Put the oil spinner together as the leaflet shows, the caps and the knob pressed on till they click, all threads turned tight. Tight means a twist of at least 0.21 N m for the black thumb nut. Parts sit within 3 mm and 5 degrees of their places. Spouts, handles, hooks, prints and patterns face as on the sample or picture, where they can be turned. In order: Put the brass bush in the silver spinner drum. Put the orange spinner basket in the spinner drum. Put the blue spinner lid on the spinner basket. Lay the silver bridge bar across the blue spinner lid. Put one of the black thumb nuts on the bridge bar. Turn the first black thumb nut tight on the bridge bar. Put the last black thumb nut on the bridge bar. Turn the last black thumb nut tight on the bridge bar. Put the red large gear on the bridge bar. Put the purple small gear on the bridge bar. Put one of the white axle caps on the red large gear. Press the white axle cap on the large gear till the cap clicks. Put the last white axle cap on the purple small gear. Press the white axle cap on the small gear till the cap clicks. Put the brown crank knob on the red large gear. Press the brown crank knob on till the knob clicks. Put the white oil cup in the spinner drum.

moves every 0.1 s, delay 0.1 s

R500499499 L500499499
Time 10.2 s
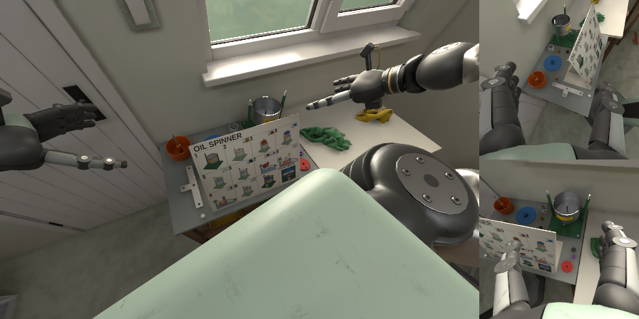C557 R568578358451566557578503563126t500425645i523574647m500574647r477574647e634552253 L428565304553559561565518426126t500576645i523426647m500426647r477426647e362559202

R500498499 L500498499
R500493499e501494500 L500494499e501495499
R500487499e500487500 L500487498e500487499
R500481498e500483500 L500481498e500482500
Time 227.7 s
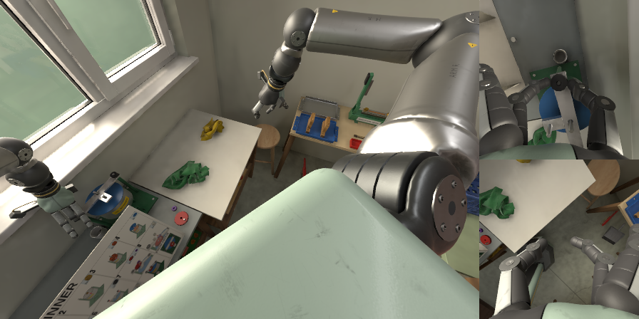C557 R525612379486597522585500553037t500472645i523602629m500526646r477602629e601534333 L343655288484596477426504567025t500522645i523400631m500479646r477401632e372551243

L503500498500545500500t500492497i500501500m500516495r500500499
L504499496501554500500t500485493i500503503m500526489r500502502e487489470
L503499495501557500500t500483492i500506505m500528487r500505504e484499459
L501499495501558500500t500481492i500506504m500528487r500505504
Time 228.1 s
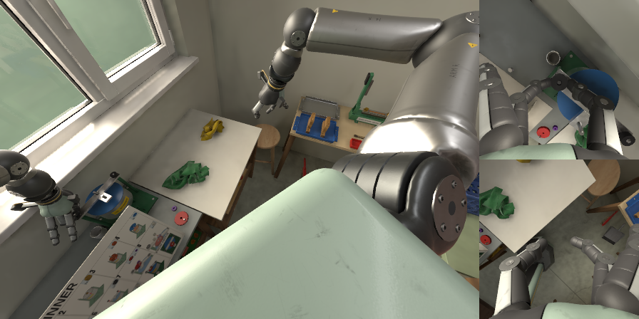C557 R525612379486597522585500553037t500472645i523602629m500526646r477602629e601534333 L344656288473596495495504600020t500521644i523404635m500482646r477404635e366548229

L500499496500557501500i500506504r500505504
L500499496503554505500i500505503r500505503e491502455
L499499496507551510500i500507504e493509443
L498498497507536509500t500482493i500507504r500503502e496507458
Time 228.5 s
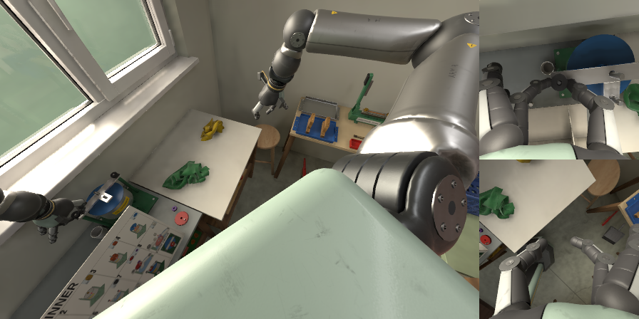C557 R525612379486597522585500553037t500472645i523602629m500526646r477602629e601534333 L344656287472594518562503579020t500520644i523410639m500482646r477410639e363547215

L498498498504516504500i500507504m500527488r500505503
Lt500483493i500506503m500526488r500506503
Li500505502m500525489r500503502
Lt500485495m500522491r500502501
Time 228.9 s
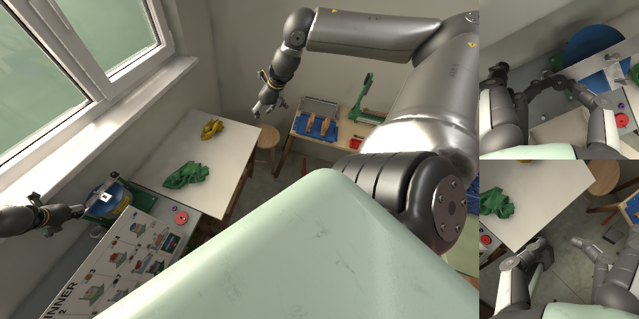C557 R525611380486597522585500553037t500472645i523602629m500526646r477602629e601534334 L344656287473592529579504562020t500520644i523419644m500483646r477416642e362548203

L499498501499497500500t500493498i500499500m500510497r500499500
L499497501498494498500t500501500i500497499m500501500r500499499
L499497502497490496500m500500499r500499499e500505514
L499497502495486495500t500501500m500500499
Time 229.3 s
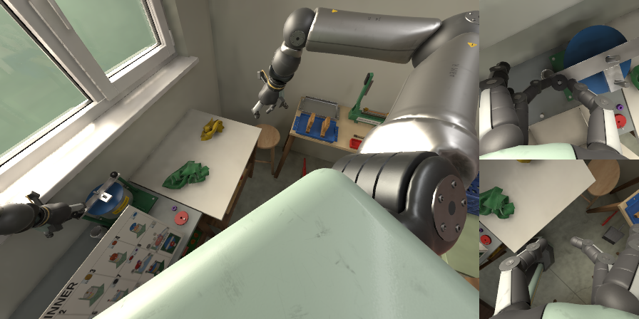C557 R525611380486597522585500553037t500472645i523602629m500526646r477602629e601534334 L344655288473593525573503568023t500522645i523418643m500481647r477415642e362549206

L501498501495473494500m500500499
L503497501496457494500t500502500m500499500
L503498501498447496500t500503500m500498500
Re499499501 L502499503499444499500m500498500e511505547
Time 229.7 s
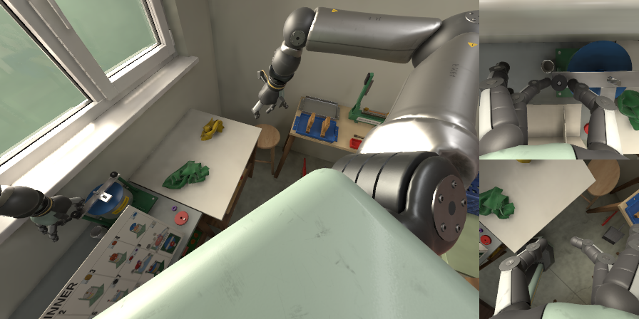C557 R525611380486597522585500553037t500472645i523602629m500526646r477602629e601534334 L344654288473596508536503593026t500523645i523418643m500479646r477415642e363550215

L501499503499444500500t500501500
L500499502499443500500t500499500e516506545
L499501500500444500500m500501500e517500544
L497502500500444500500e520499542
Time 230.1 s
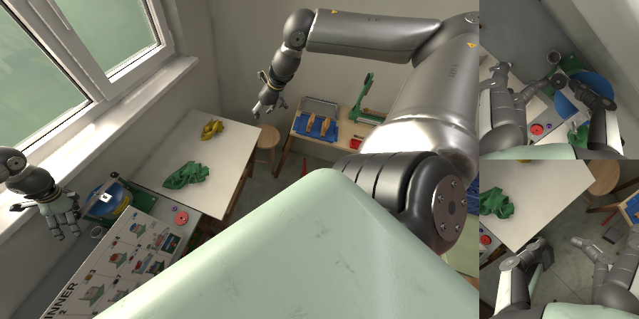C557 R525612379486597522585500553037t500472645i523602629m500526646r477602629e601534333 L344655289477596485455503589029t500525645i523418643m500477646r477415642e368553233

L497500499500460500500t500500499i500493496m500500499r500494497
L499499499500483500500t500501500i500487492m500499500r500489493
Li500488492
L500499498500500500500r500495496
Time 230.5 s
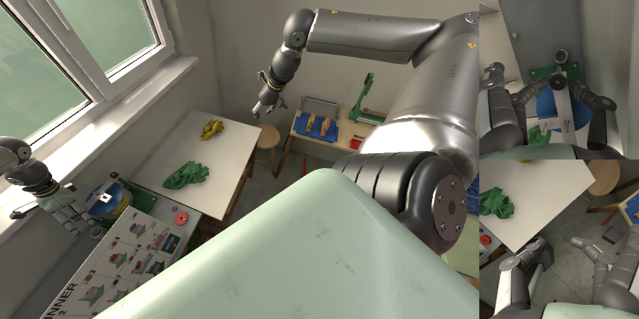C557 R525612379486597522585500553037t500472645i523602629m500526646r477602629e601534333 L343655289486596476419503559029t500524645i523408637m500477646r477406636e373553244

L500499498i500495496r500496497
Li500492493r500492493
L501500498500502500500t500496500m500503500
L501500498500505500500m500504500
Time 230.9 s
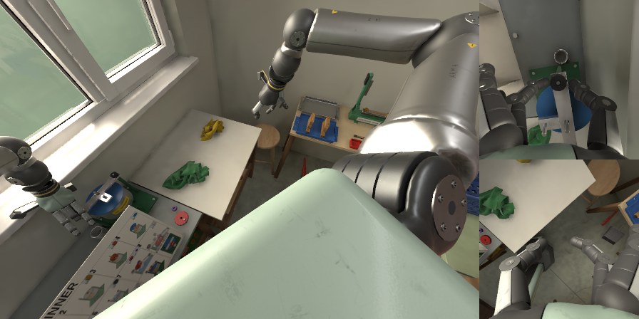C557 R525612379486597522585500553037t500472645i523602629m500526646r477602629e601534333 L343655289486596476419503559030t500525645i523401632m500477646r477402634e373553244

L501500498500509500500t500495500m500504500e500495501
L501500498500513500500t500499500i500499500m500502500
L502499498500527500500t500494498i500501501m500511497r500498498
L503499498500545500500t500486495i500505504m500522491r500501501
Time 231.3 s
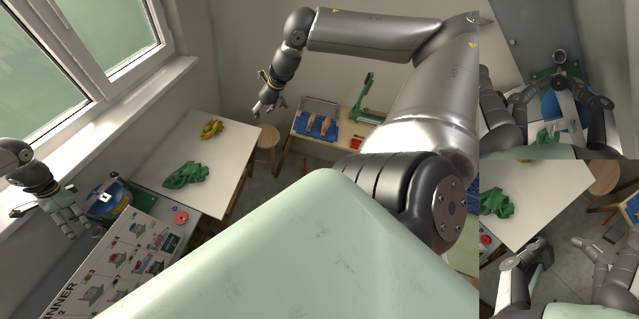C557 R525611379486597522585500553037t500472645i523602629m500526646r477602629e601534333 L343655288481596479436504577023t500521645i523397629m500480646r477401633e371549241

L503499496501555500500t500481492i500506505m500528487r500504503e486490468
L503499495501556500500i500506505r500506504e484500459
L501499495500557500500t500481492i500506505r500506504e486503459
L500499495500557501500t500482493i500506505m500525489r500507504e489498461
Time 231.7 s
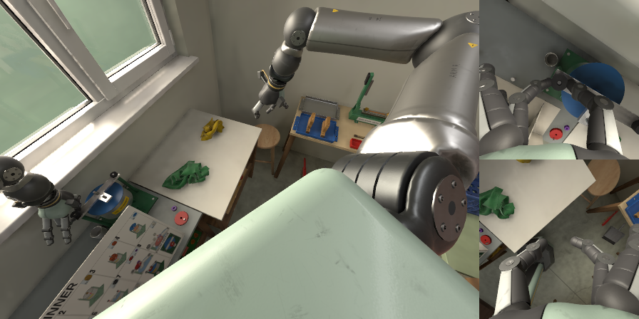C557 R525611379486597522585500553037t500472645i523602629m500526646r477602629e601534333 L344656288472596497503504600020t500520644i523404634m500482646r477407637e367547229

L500499495503556505500i500507504r500507504e490501453
L499499496507552509500t500483493i500507504m500524489r500507504e492507445
L498499496507538509500t500484494i500507504r500507504e497505456
L498499498504517505500i500507504m500523490r500507504e500502481
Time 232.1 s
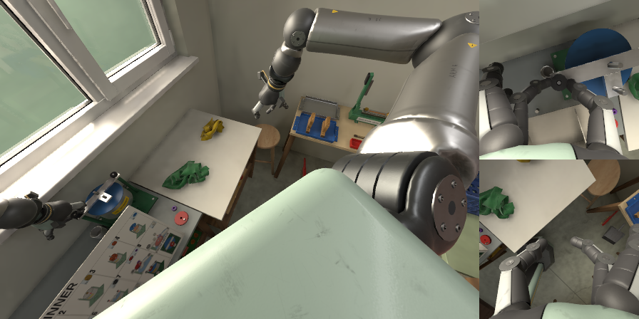C557 R525612379486597522585500553037t500472645i523602629m500526646r477602629e601534334 L344656287472592527576504565020t500520644i523413640m500482646r477415642e362548205

Lt500485494i500507504r500507503
Li500507504m500522491
Lt500486495m500520492
L499498499500498499500t500493498i500501500m500510497r500499500
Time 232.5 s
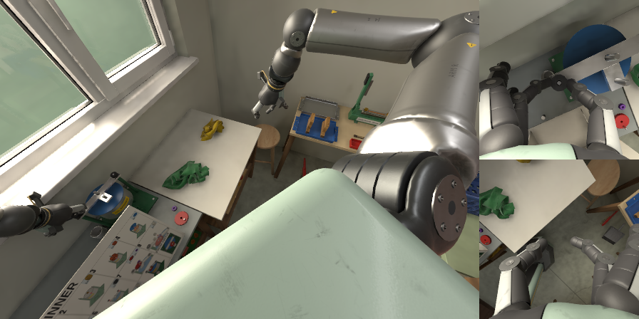C557 R525612380486597522585500553037t500472645i523602629m500526646r477602629e601534334 L344656287472592529578504562020t500520644i523420645m500482646r477422645e362549203

L498497500499496498500t500501500i500497498m500501500r500497499
L498497501497492496500i500496498m500499500
L499497501495487494500
L501498501495474494500t500500499m500499500
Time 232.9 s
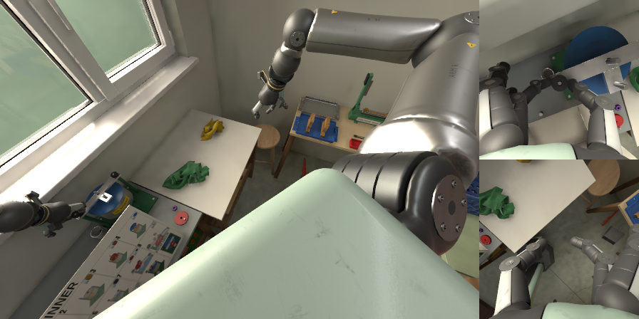C557 R525612380486597522585500553037t500472645i523602629m500526646r477602629e601534334 L344656288475594522571503570024t500522645i523417643m500480647r477420644e362548208

L502498501496458495500t500501500m500499500
L502498502498448496500t500502500m500497500
L502498502499445498500e509506544
L501499502499443499500m500498499
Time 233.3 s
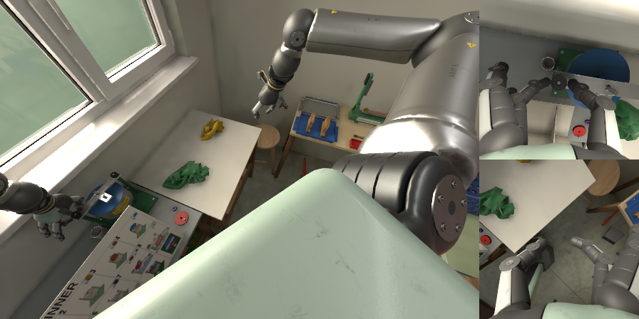C557 R525612379486597522585500553037t500472645i523602629m500526646r477602629e601534334 L344655288473596503518502598027t500523645i523417643m500478647r477420644e364550219

L499498502499443500500t500501500i500492495r500491495
L499501501499443500500t500501500i500487492m500499500r500486492e517507545
L498502500499443500500i500487491r500486492e521499545
L497500500500458500500t500501500i500489492r500488492e516498532
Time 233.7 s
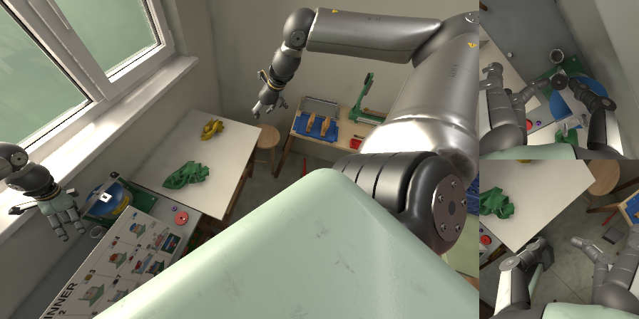C557 R525612379486597522585500553037t500472645i523602629m500526646r477602629e601534333 L344655288481596480438504578030t500524645i523408637m500477646r477410639e369553237

L498499499500482501500i500493494r500492493
Li500495496r500494495
L500499498500500500500i500497497
Li500498498
